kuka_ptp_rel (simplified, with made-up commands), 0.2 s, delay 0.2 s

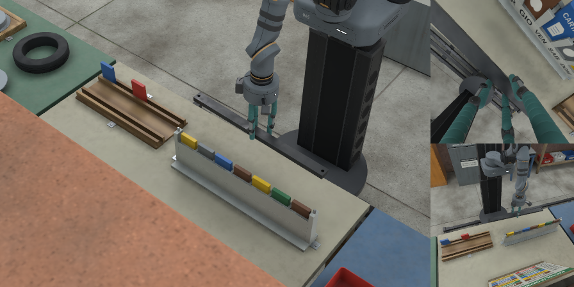R joints -33 36 42 121 -3 19 82, 516 66 905, 2 1 -100, 100 -4 2, 46. Torso joints 843. Base. Camera 1607 839 2254, -52 -45 -73, -64 77 -2

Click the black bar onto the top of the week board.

PTP_REL {A1 1.59, A2 -4.46, A3 -0.61, A4 -9.61, A5 -3.62, A6 11.90, A7 -0.54}
GRIP(39.2)
